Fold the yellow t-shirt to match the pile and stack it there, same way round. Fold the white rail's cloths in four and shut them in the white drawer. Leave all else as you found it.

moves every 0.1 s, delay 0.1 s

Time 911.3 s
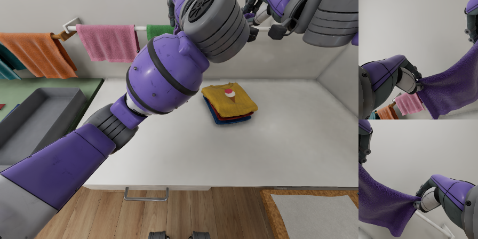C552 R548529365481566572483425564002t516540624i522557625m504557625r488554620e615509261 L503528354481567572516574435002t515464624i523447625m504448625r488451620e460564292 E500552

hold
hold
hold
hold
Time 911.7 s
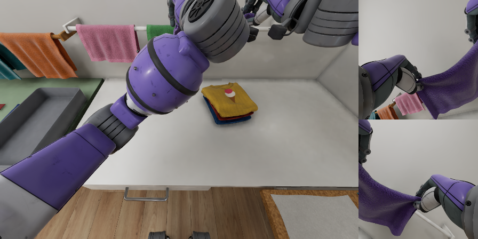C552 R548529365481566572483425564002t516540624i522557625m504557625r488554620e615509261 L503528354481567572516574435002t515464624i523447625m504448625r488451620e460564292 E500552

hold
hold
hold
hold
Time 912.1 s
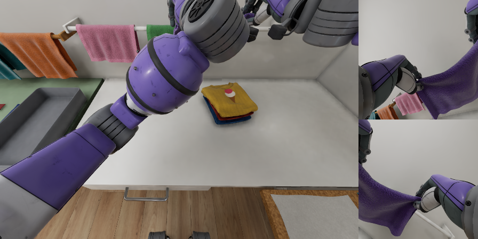C552 R548529365481566572483425564002t516540624i522557625m504557625r488554620e615509261 L503528354481567572516574435002t515464624i523447625m504448625r488451620e460564292 E500552

hold
hold
R503502496500501500500 L502503497500501500500
R505504492 L505506495e497500500
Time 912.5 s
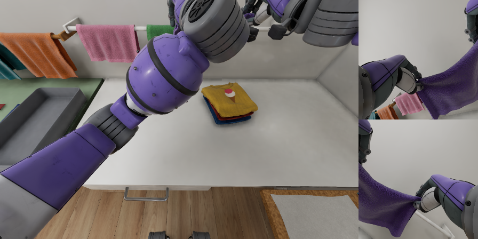C552 R549529365481566572483425564002t516540624i522557625m504557625r488554620e615510260 L504529353481567572516574435002t515464624i523447625m504448625r488451620e460564292 E500552

R507506489499502500500 L507507493499502500500e497500500
R507507489 L507508493
R507507489499502500500 L507510493498502500500
R508508489499502500500 L507510492499503500500
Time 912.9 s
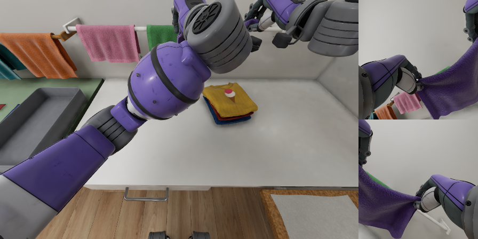C552 R552532360483567572485426565002t516540624i522557625m504557625r488554620e618512256 L506533350483568571514573434002t515464624i523447625m504448625r488451620e460565292 E500552

R509508487499502499500e507512489 L508510491499503499500
R509509487498503499500 L508511491499502499500
R509509487 L508511491498503500500
R508510486499502500500 L508512491498503500500
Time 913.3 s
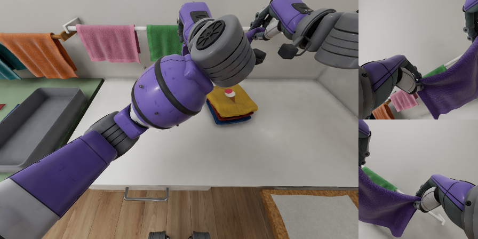C552 R556535355486569571487427567002t516540624i522557625m504557625r488554620e620516251 L510537346487569571512572432002t515464624i523447625m504448625r488451620e461569289 E500552

R509511486499503500500 L508513491499503500500
R509511486499503500500 L508513491499503500500
R509513486498503500500 L507514491499503500500
R508514486498503500500 L508516490498503500500e497508495
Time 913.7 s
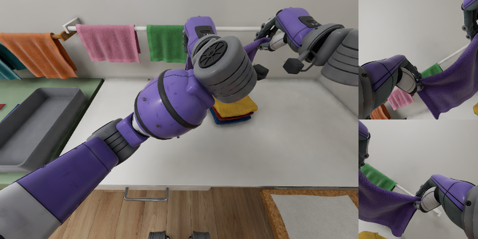C552 R560541348489570571490429569002t516540624i522557625m504557625r488554620e623520246 L514544342490571570509571430002t515464624i523447625m504448625r488451620e461573287 E500552

R508514486498503499500 L507516490498504500500
R508515486498503499500 L507516490498504499500
R507516486498504500500 L506517490498504499500
R507517486499504500500 L505518490498504500500
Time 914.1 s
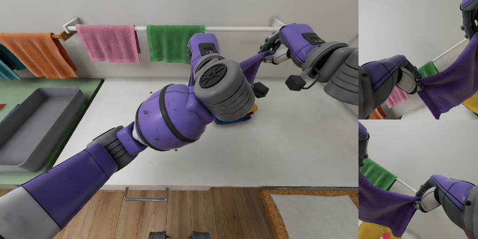C552 R563548342493572569494430571002t516540624i522557625m504557625r488554620e625523241 L517551337495573569505569428001t515464624i523447625m504448625r488451620e459577284 E500552

R506516486499504500500 L504518490499504500500
R506517487498503500500 L504518491499503500500
R505518487498503499500 L503519491498504500500
R504520487498504499500 L502520491498504500500e490509492
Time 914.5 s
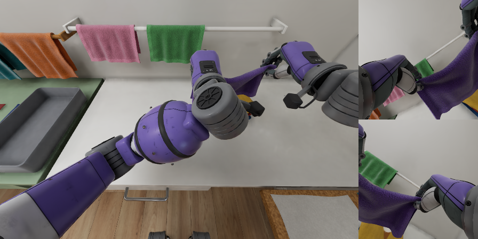C552 R566554337496573568496432573002t516540624i522557625m504557625r488554620e625526236 L518558334498574568501568426001t515464624i523447625m504448624r488451620e457582280 E500552

R502520488498504500500 L501521491498502499500e491509492
R501520489498504500500 L501522492497501499500
R501521490497502500500 L500522493497500500500
R501521491497500500500 L500522493497500501500
